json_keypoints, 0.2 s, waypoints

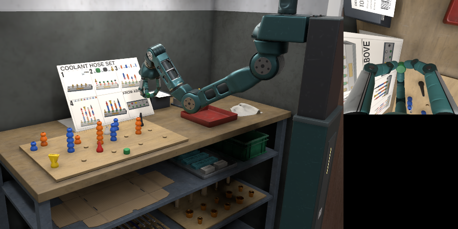R 655 -31 119, 18 -11 -98, -81 55 -21, 17, tips 0 -16 151, 15 9 151, -15 8 151. Base. Camera -364 1250 548, 54 -78 -31, -82 -57 2
{"arm": {"points": [633.8, -17.6, 236.3, 669.9, -41.0, 122.8, 640.1, -20.8, 115.1], "thumb": [0.0, -15.9, 150.6], "index": [15.0, 8.7, 150.9], "middle": [-14.6, 8.4, 150.9]}, "base": [0.0, 0.0, 0.000]}

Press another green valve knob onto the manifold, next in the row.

{"arm": {"points": [626.4, -71.8, 236.4, 658.3, -97.5, 122.4, 633.1, -77.0, 115.6], "thumb": [0.0, 7.2, 136.6], "index": [-17.0, -8.3, 126.9], "middle": [16.8, -9.4, 126.3]}, "base": [-0.1, 0.0, 0.000]}
